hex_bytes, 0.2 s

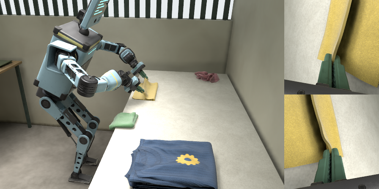R 3 672 1547, 69 62 37, 69 -72 -8, 3. L 34 675 1810, 65 66 -37, -68 73 10, 3. Base. Camera 1540, 0 41 91, 100 0 0

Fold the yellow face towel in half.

8007D87FF7D28017EAFF58008287FE8388127FCFF3800800800
